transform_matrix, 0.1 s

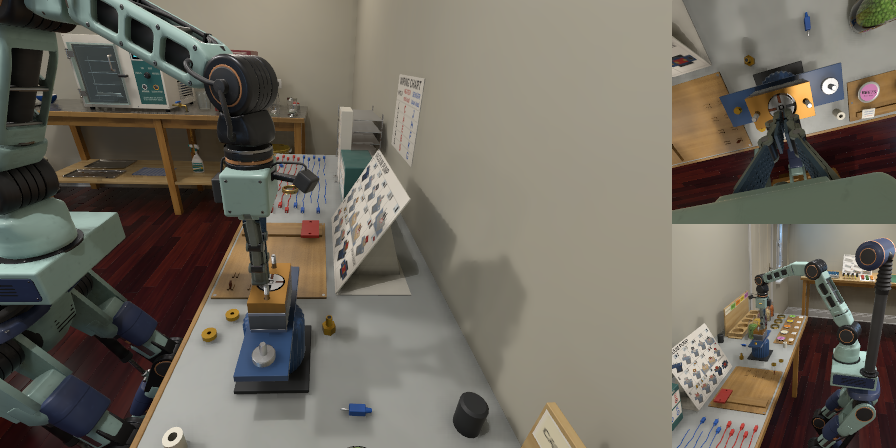R 536 -184 203, 0 0 -100, 0 -100 0, 3. Base. Camera 631 -600 514, 6 88 -47, 100 -5 3
matrix: 1.000 -0.004 -0.003 0.536 -0.004 -1.000 -0.004 -0.184 -0.003 0.004 -1.000 0.203; gripper: 0.003
base: 0.000 0.000 0.000

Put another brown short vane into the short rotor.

matrix: 1.000 -0.004 -0.003 0.537 -0.004 -1.000 -0.004 -0.184 -0.003 0.004 -1.000 0.204; gripper: 0.013
